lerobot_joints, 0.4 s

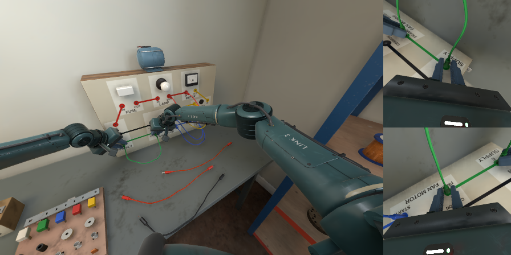R joints 89 8 -106 54 -82 35 -146, 678 33 87, 47 45 -76, -29 89 35, 18. L joints 90 45 -105 89 73 -38 79, 626 188 85, 57 -29 -77, -26 82 -51, 18. Torso joints 331. Base. Head -14 35. Camera 115 -21 496, 79 -20 -57, -24 -97 0
{"right_j1.pos": 88.8, "right_j2.pos": 7.9, "right_j3.pos": -106.2, "right_j4.pos": 53.7, "right_j5.pos": -82.0, "right_j6.pos": 35.5, "right_j7.pos": -146.1, "right_grip.pos": 17, "left_j1.pos": 89.9, "left_j2.pos": 44.9, "left_j3.pos": -104.6, "left_j4.pos": 88.6, "left_j5.pos": 72.6, "left_j6.pos": -37.8, "left_j7.pos": 79.4, "left_grip.pos": 16, "t1.pos": 330.6, "forward.pos": 0.0, "left.pos": 0.0, "turn_left.pos": 0.0, "pan.pos": -14.0, "tilt.pos": 35.1}

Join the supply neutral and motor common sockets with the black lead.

{"right_j1.pos": 89.1, "right_j2.pos": 8.5, "right_j3.pos": -106.6, "right_j4.pos": 55.0, "right_j5.pos": -82.5, "right_j6.pos": 35.2, "right_j7.pos": -145.1, "right_grip.pos": 23, "left_j1.pos": 89.9, "left_j2.pos": 45.3, "left_j3.pos": -104.6, "left_j4.pos": 89.4, "left_j5.pos": 72.2, "left_j6.pos": -38.0, "left_j7.pos": 80.0, "left_grip.pos": 23, "t1.pos": 330.6, "forward.pos": 0.0, "left.pos": 0.0, "turn_left.pos": 0.0, "pan.pos": -14.1, "tilt.pos": 35.0}
